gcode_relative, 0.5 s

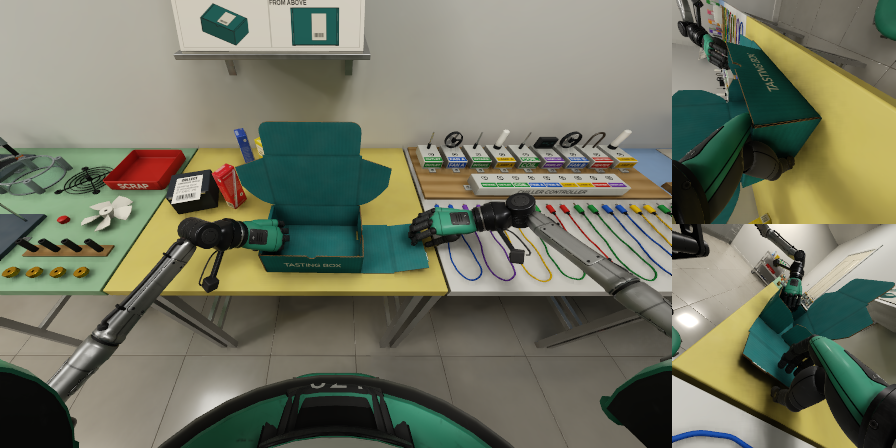R 454 -233 882, 17 35 -92, 1 94 35, 30, tips 15 25 124, 21 69 126, 4 69 125, -13 70 122, -27 73 109. L 464 174 872, 61 11 -79, 0 99 14, 7, tips 15 -36 124, 21 -58 126, 3 -58 126, -12 -58 122, -27 -60 109. Base. Head 0 48. Camera 95 0 1392, 64 0 -77, 0 -100 0

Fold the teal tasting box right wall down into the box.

T1 G91 G1 X0.8 Y31.9 Z5.4 A1.3 B0.0 C0.1 S30.1
T2 G91 G1 X0.0 Y0.0 Z0.0 A0.0 B0.0 C0.0 S0.0
